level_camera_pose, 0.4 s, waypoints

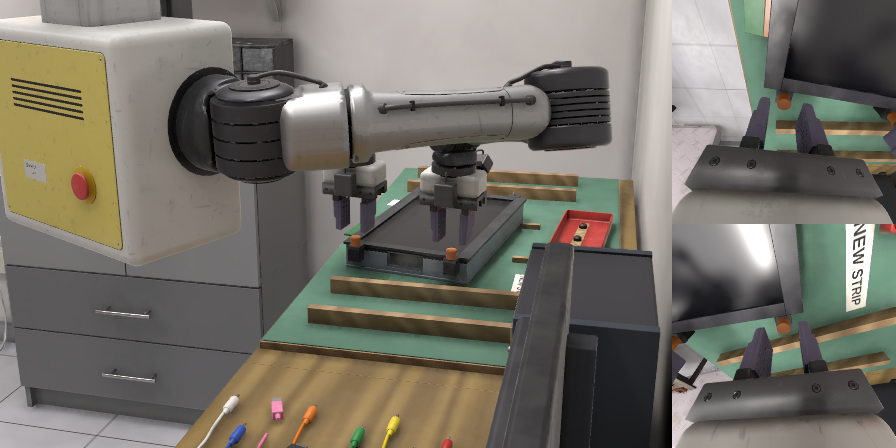R 178 482 1417, 0 100 0, 90 0 -43, 34. L 23 483 1489, 0 100 0, 91 0 -42, 34. Base. Camera 586, -1 31 95, 100 2 0
R545621604500600500590500457034 L506621622500600500591500458034 B500500500

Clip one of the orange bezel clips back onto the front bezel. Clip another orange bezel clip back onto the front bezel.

R544617604500600500590500457034 L506617622500600500591500458034
